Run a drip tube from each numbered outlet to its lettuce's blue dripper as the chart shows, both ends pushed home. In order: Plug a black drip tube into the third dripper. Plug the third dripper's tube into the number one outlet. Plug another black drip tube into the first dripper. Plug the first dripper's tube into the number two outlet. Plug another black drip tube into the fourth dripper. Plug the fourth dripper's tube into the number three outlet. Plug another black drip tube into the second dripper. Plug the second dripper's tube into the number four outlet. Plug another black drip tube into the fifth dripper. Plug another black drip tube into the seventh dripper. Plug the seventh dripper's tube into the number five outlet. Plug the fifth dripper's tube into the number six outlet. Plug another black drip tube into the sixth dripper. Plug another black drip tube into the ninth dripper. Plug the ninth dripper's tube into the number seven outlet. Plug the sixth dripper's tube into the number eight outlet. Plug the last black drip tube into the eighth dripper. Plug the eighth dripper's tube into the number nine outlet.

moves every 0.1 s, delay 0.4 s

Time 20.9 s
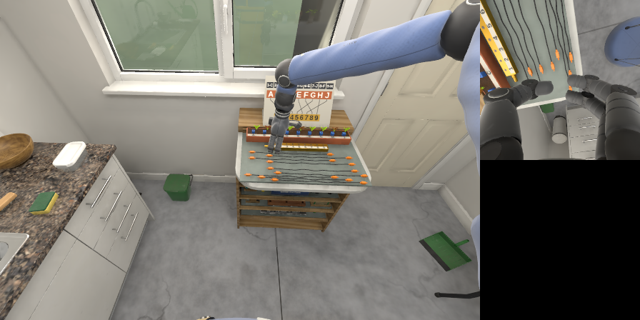C547 R545670431500600501471501404021t500477659i515521660m485521660e615528363

R497505501e494509503
Re495504502
R499498499500500500500
R499498499
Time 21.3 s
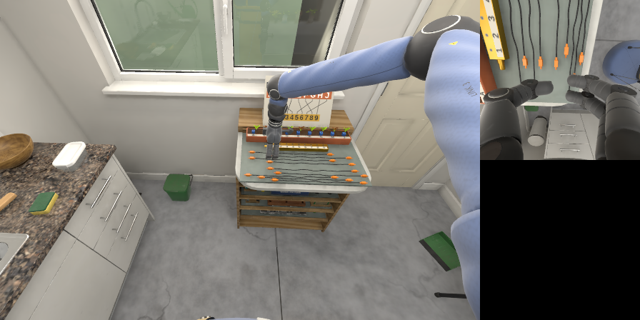C547 R541684435500600500495500400021t500477659i515521660m485521660e607540368

hold
hold
hold
R501508500
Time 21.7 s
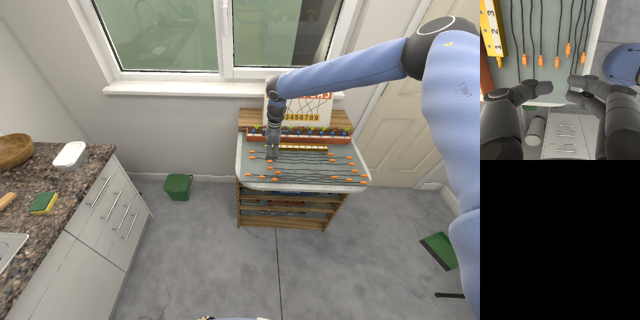C547 R541685436500600500497500400021t500477659i515521660m485521660e606541369

R504518501
R506530502501501500500
R508538504
R509541504500501500500
R507538503500501500500
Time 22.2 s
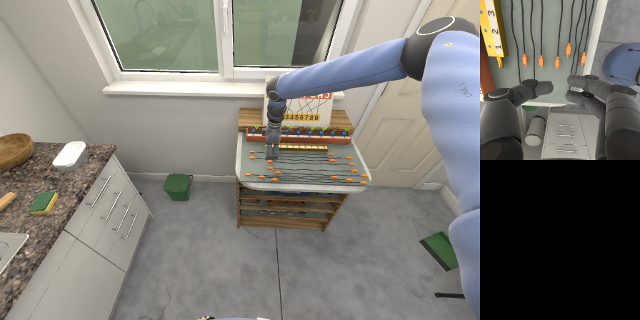C547 R541686436500600500497500400021t500477659i515521660m485521660e605542369

R504532501
R501525500
R500515500
R500508499
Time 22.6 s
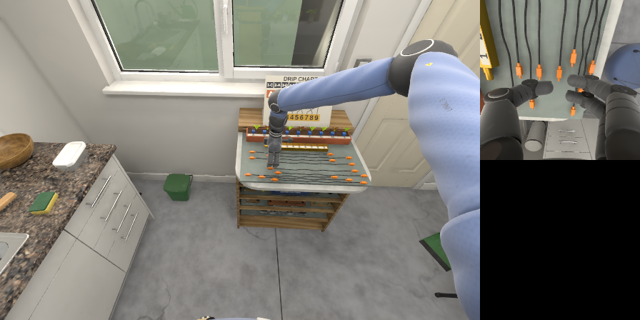C547 R545702438500600499496499400021t500477659i515521660m485521660e604553370

R500502499e500510499
hold
hold
hold
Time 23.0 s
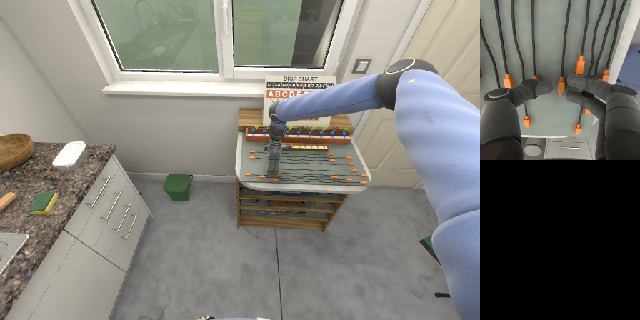C547 R546714439500600499496499400021t500477659i515521660m485521660e602562370

Rt500501500i500499500m500499500
Rt500506500i500495500m500495500
R499499499
Ri500495500m500495500
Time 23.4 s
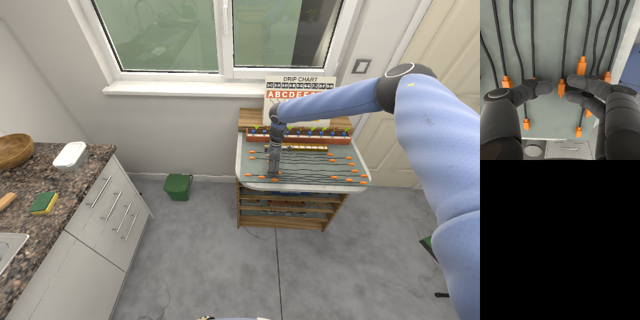C547 R546715439500600500495500400021t500477659i515521660m485521660e602564370

Rt500504500i500495500m500495500
Ri500495500m500495500
Rt500504500i500495500m500495500
Rt500501500i500495500m500495500
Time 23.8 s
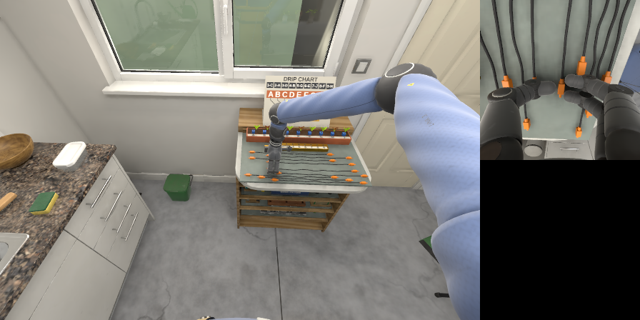C547 R546715439500600500495500400012t500482659i515517660m485517660e602564370

Rt500500499i500499500m500499499
R499500499t500503497i500498498m500497497
Rm500498498
Rt500504498i500498499m500497499
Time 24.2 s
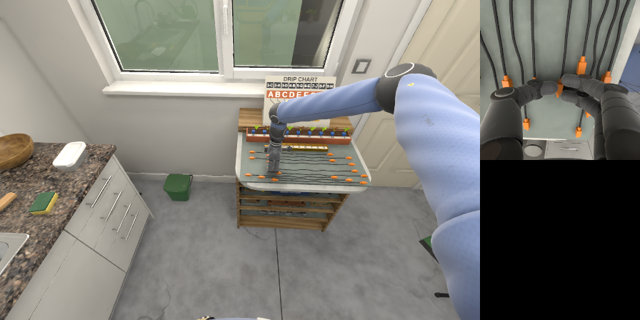C547 R546715439500600500495500400004t500485659i515511660m485512661e602564370

hold
Ri500497499m500496499
Rt500504498
hold
R499499499
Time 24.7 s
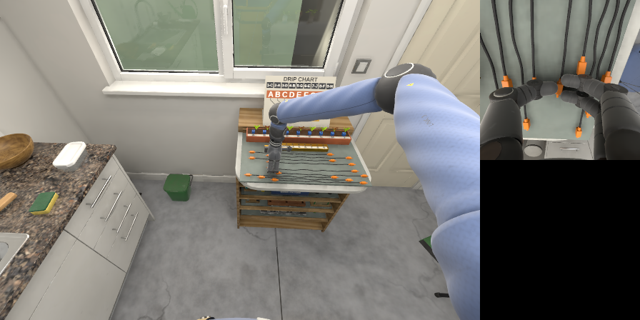C547 R546715439500600500495500400004t500485659i515511660m485512660e602564370

R498497499t500506497i500496498m500495498
R498493499
R490491500
R477491502t500506497i500497499m500492496
R469495503
R470501502t500507496m500491495
R479505501t500508496i500498499m500490495
R491506500501500500500
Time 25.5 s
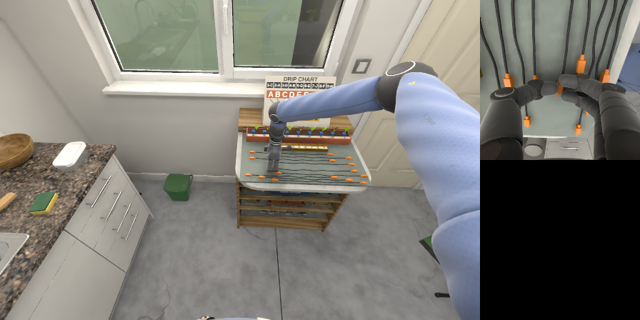C547 R545713439500600500495500400002t500486658i515507658m485513661e602563370

R498503500t500509495i500498499m500489494
hold
R500500499
hold
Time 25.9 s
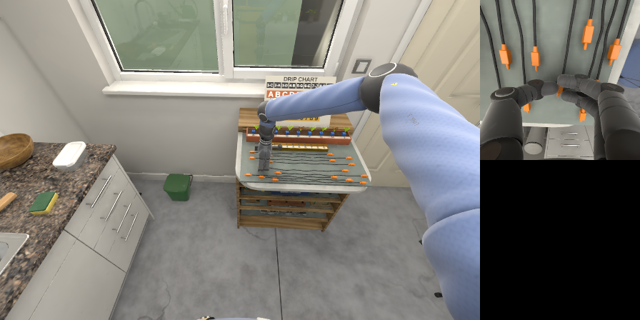C547 R534714440500600500495500400000t500486659i515505657m485513661e594565372

Rt500508495
Rt500504498m500494498
R500501499t500499500m500500501
Rt500498500i500502500m500502500
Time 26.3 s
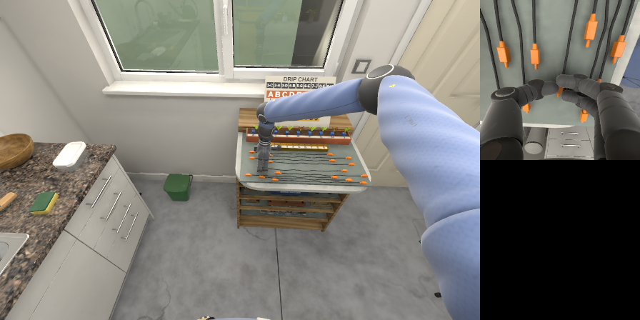C547 R533715441500600500495500400000t500486659i515503657m485513661e593566373

Rt500497500i500504500m500503500
R503500499t500496500i500505500m500505500
R506500499t500493500i500512502m500508500
R506500498t500495500i500512503m500505499
R503501498m500502499
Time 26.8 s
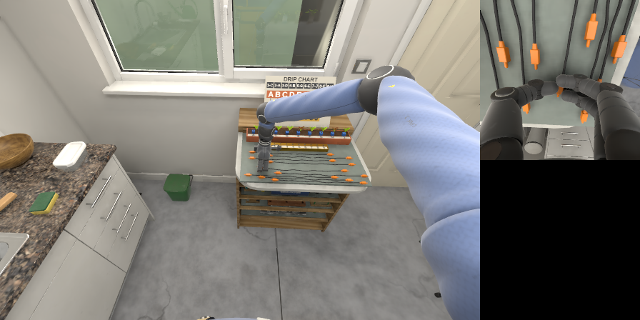C547 R533715441500600500495500400000t500486659i515503656m485513661e593566373

Ri500506502
Ri500505502
Rm500499500
Ri500505502
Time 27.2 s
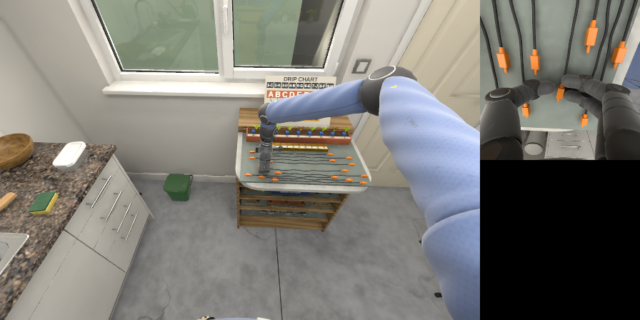C547 R535716440500600500495500400016t500479659i515514658m485520661e595566372

hold
hold
R499500499i500504503
R499501499
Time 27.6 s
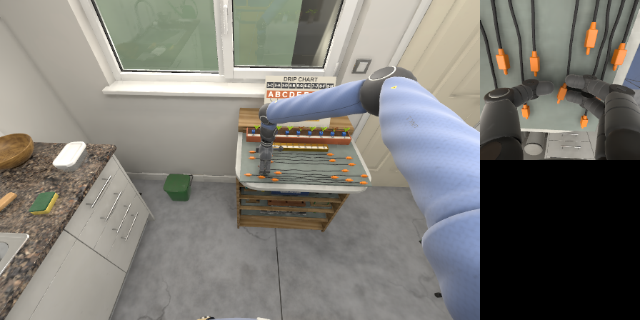C547 R536716440500600500495500400018t500478659i515518659m485520660e595566372

Ri500504503
hold
Ri500505503m500500499
hold
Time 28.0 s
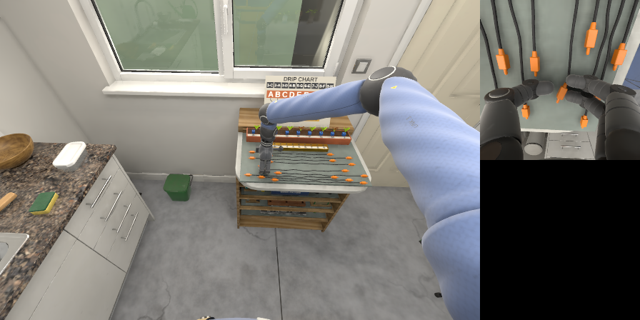C547 R536716440500600500496500400019t500478659i515519659m485520661e594567372

R499499498m500499499
R499496498i500505504
R499493498500502500500m500499500
R499491498500505500500
R499491497500508500500i500502501
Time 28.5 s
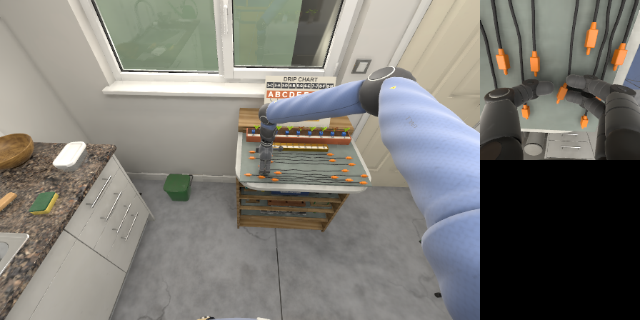C547 R536716441500600500496500400019t500478659i515519659m485520660e594567372

R500494496500511500500i500497498e501502500
R500498496500513500500
R500499496500513500500i500497498
R500501496500512500500
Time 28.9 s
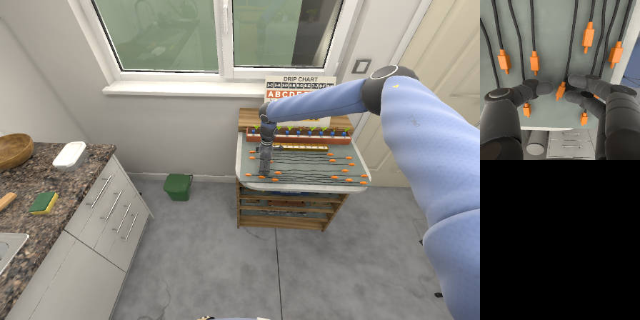C547 R536714440500600500492500400021t500478659i515523663m485519660e595566372

R500504497500508500500
R499506497500504500500
R498506498
R499504499
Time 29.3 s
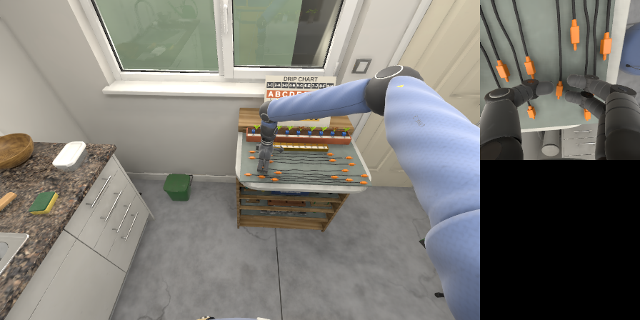C547 R536713439500600500475500403019t500478659i515521661m485519660e598566371

hold
hold
R499499499t500501499
hold
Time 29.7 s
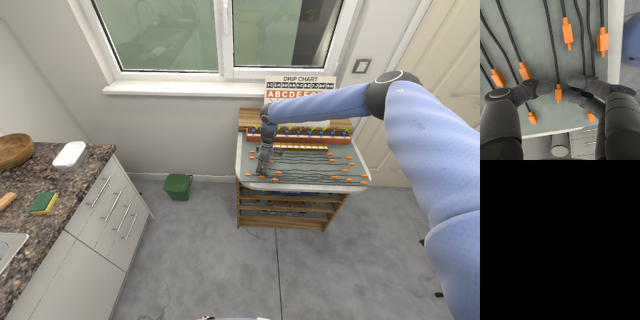C547 R536716438500600500467500406019t500478659i515520661m485519660e598569371

Rt500505500i500495500m500495501
Rm500495500
R498498500t500504500i500495500m500495500
Rt500501500i500495500m500495500
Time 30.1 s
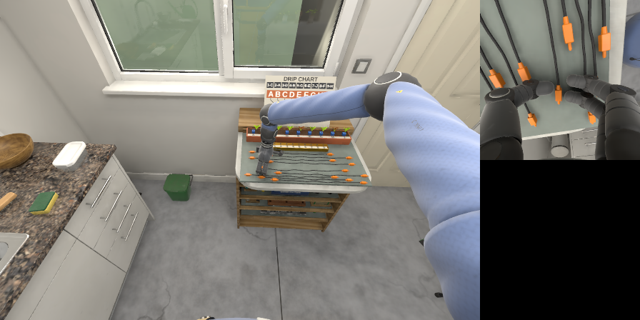C547 R536716438500600500467500406018t500479659i515520660m485519660e598569371

R499499499t500498500i500495500m500500499
Ri500495500m500501500
Ri500495500
Rt500502499i500499499m500499499
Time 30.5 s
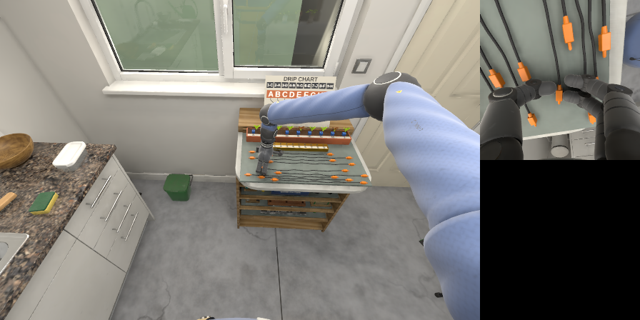C547 R536716438500600500467500406010t500483659i515516660m485515660e598569371

R499497499t500506497i500498498m500495498
R499495499t500509496i500495497m500492497
R499491499t500509495i500494496m500492496
R499487499t500509496i500494497m500492497
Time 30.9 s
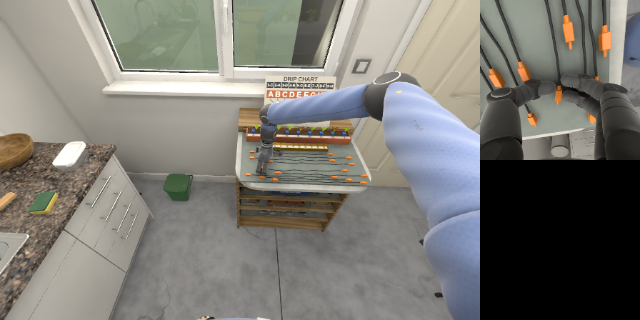C547 R536716438500600500467500406009t500481659i515510660m485515660e598569371

R499484499
R499485499
R499488499t500509495i500495498m500491496
R499493499
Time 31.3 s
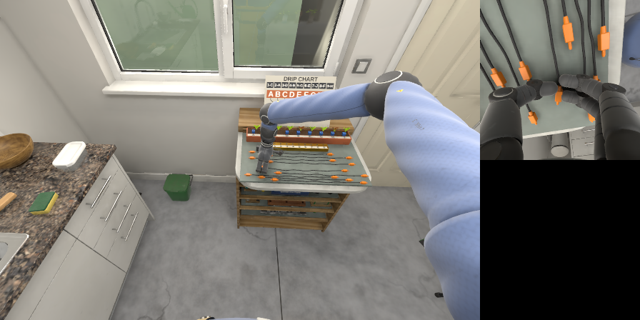C547 R536715438500600500467500406003t500485658i515507658m485513660e598568371

hold
hold
hold
R494495499501499497500
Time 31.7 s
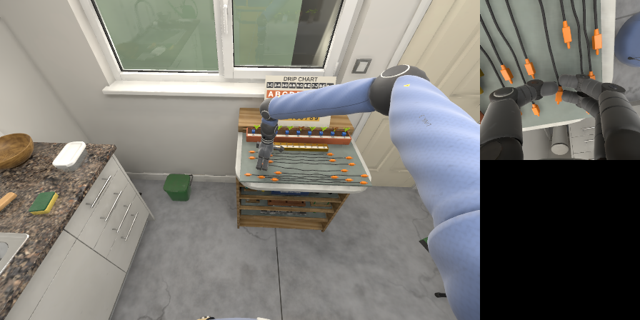C547 R536709438500600501467500406002t500486658i515507658m485513660e600565371

R487491499502496494500
R474486499505492490500
R464482499507489486500
R456478500509486481500e436495511
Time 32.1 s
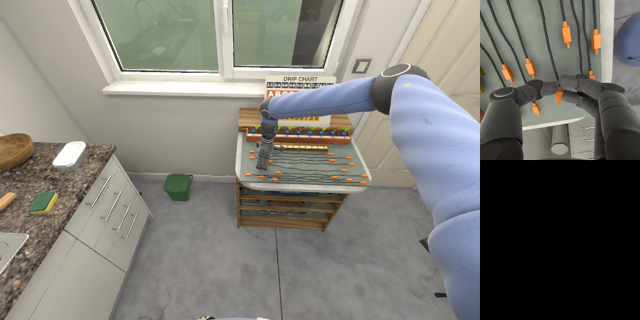C547 R536709438500600500467500406002t500486658i515507659m485513660e600565371

R455476503510483478500e432505508
R464477510510482477500e429503505
R477478519511482476500e428498502
R494478529512483476500e437495499
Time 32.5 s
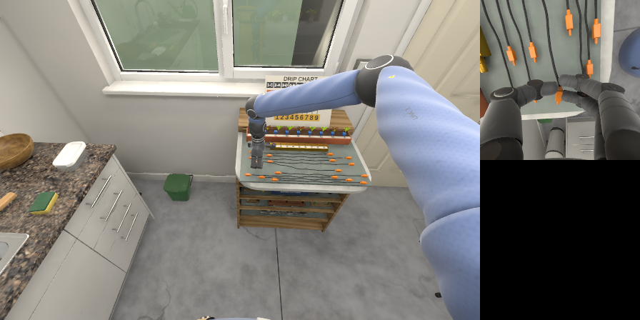C547 R526704439513599508478510403002t500486658i515507659m485513660e586560374

R507480536512483476500e449498497
R517480542511482476500
R522483542511482476500
R526484542512482477500e488516498
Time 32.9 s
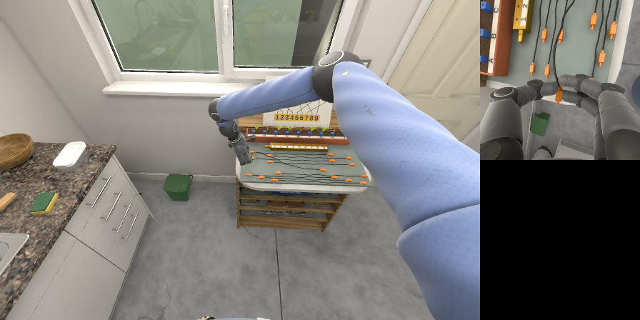C547 R513694444538588528509527404002t500486658i515507659m485513660e559558376

R529486541512481477500e509527500
R535489538512482477500e524532501
R539491534512482477500e531528501
R543491532512481476500e538521501
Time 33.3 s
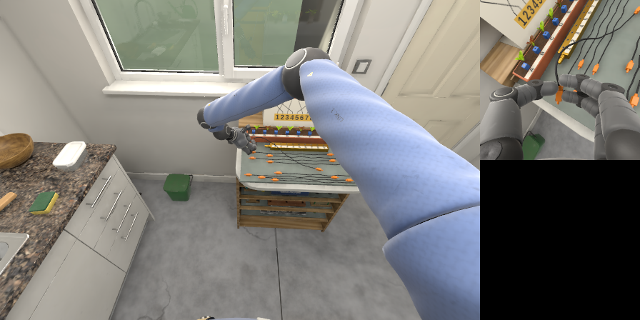C547 R520686462554565553543532416002t500486658i515507659m485513660e542557375

R544492528512481477500e541515500
R538493521510485482500e532508499
R529496515508488486500e522504499
R524498513507489487500e521502500
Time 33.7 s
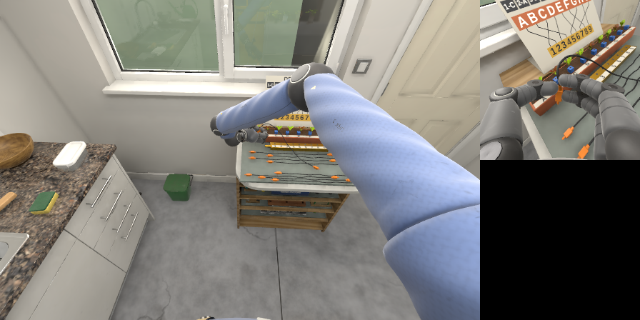C547 R534680480554537576573524436002t500486658i515507659m485513660e550567375

R521500511505491490500e528506497
R517503509504494493500e527509497
R513505507503495495500e524512496
R510506506502495496500e526514495
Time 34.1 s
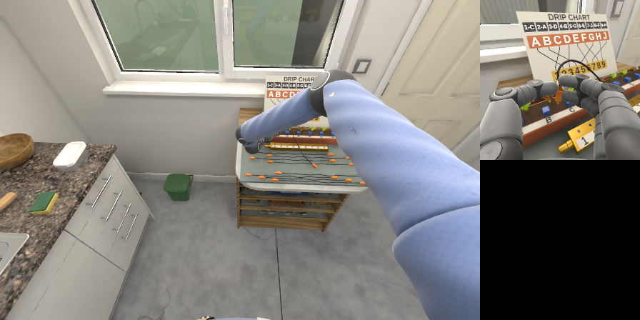C547 R548677491543512590590508456002t500486658i515507659m485513660e564570376

R510504507502496496500e527516494
R509508507502497497500e516521494
R507514506502497498500e504526495
R503513505e498523496
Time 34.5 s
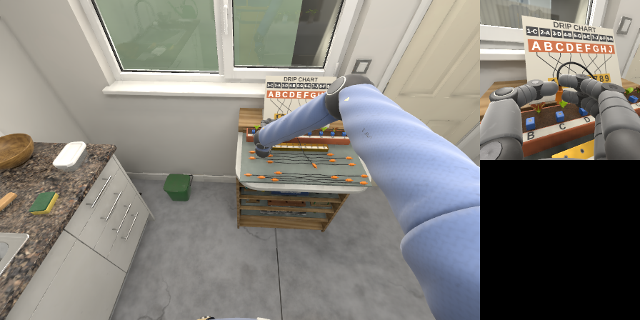C547 R555679496535501594594500465002t500486658i515507659m485513660e576573374

R501510503
R500504501
hold
hold
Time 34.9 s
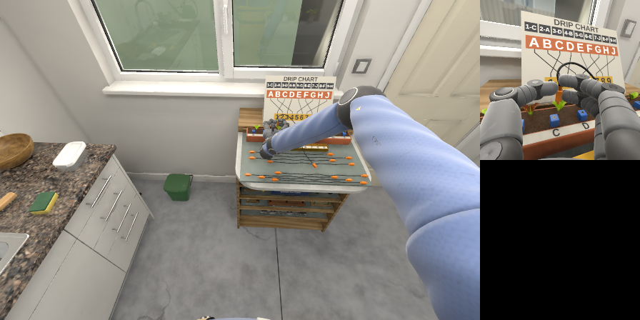C547 R559682500533498595594496467002t500486658i515507659m485513660e584580372

hold
R497503497500501500500
R494506494500502499500t500513492i500491495m500487494
R493508493501503499500t500515491i500489494m500485493
